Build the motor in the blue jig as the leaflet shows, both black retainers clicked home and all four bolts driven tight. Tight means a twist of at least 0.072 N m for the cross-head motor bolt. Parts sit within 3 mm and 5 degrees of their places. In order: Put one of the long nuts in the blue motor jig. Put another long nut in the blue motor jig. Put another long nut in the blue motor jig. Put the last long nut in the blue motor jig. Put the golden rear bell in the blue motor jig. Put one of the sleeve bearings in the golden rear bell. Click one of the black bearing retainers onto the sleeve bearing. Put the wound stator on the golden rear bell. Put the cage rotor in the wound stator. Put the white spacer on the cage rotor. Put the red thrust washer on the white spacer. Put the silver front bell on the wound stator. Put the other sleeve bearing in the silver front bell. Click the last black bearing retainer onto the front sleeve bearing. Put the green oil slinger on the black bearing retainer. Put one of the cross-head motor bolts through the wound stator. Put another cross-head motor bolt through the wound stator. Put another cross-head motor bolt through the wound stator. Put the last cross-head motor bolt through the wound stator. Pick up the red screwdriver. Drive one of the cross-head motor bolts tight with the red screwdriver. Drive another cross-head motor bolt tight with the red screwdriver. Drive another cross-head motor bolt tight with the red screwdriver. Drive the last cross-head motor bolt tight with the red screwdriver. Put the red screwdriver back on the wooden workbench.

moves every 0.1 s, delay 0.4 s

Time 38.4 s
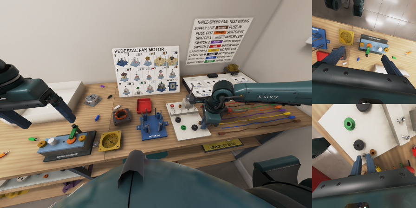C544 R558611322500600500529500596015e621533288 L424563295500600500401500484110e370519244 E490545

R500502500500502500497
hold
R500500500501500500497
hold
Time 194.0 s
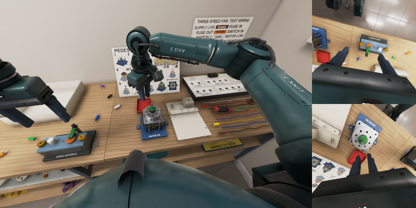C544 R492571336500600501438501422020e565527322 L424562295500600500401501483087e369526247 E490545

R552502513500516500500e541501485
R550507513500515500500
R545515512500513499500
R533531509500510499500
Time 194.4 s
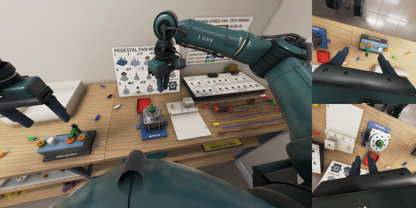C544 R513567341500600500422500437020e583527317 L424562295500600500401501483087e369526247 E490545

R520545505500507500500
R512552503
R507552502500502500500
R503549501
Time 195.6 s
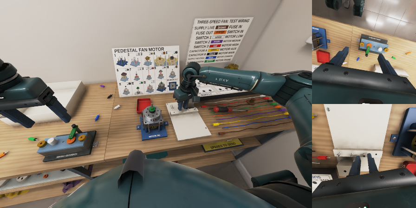C544 R536606347500600500410500457020e600544309 L424562295500600500401500483087e369527247 E490545

R500505500
R499509500500500500492e500500500
R500507500
R500502500500500500493
hold
R500500500500500500497
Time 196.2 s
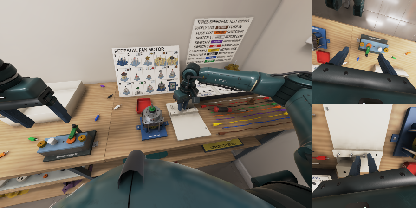C544 R536608347500600500410500457015e600545309 L424562295500600500401500483087e369527247 E490545

hold
R500500500500500500497
hold
hold
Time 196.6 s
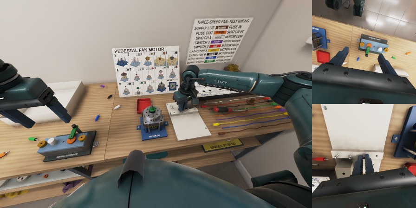C544 R536608347500600500410500457008e600545309 L424563295500600500401500483087e369527247 E490545

R500485500
R499468499
R496456497500498500500
R492454492500495500500
R482459485500491500500
R474468477500487500500
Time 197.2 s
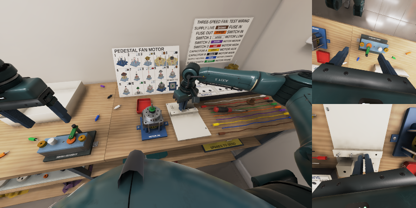C544 R535602347500600500410500457007e601542309 L424563295500600500401500483087e369527247 E490545

R468475472500484499500
R466478470500482499500
R465480469499482500500e475487512
R466483469499483500500e475487511
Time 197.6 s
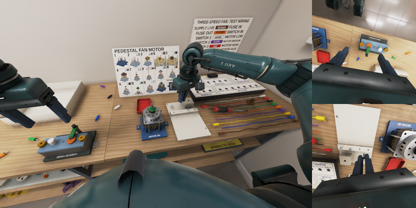C544 R528584340500600500416500446007e598536311 L424563295500600500401500483087e369527247 E490545

R469496472500484500500
R474512477500487500500
R485525487500492500500
R495528496
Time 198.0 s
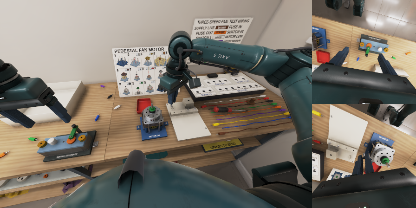C544 R514575327501600500433500426007e587530316 L424563295500600500401500483087e369527247 E490545

R500521500
R501511500
R500504500
hold
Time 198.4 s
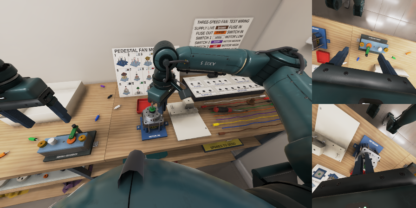C544 R507584320501600500444501417007e581534319 L424563295500600500401500483087e369527247 E490545

hold
hold
hold
R500501500
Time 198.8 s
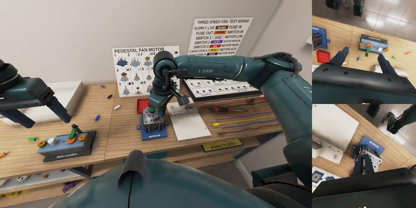C544 R507587320501600500443501418007e581536319 L424563295500600500401500483087e369527247 E490545

R499503499
R499505499
R499505499
R499504500
R500504500
R500505500
R500505500
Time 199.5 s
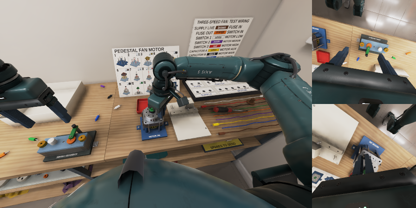C544 R506588320501600500443501418007e581536319 L424563295500600500401500483087e369527247 E490545

R500505500
R500506500
R500506500
R500506500
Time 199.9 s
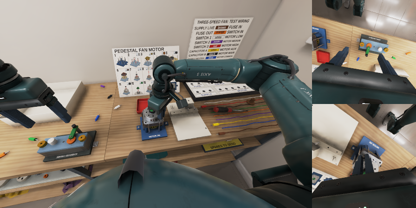C544 R506590320501600500443501418007e581537319 L424563295500600500401500483087e369527247 E490545

R500506500
R500506500
R500504500
R500502500
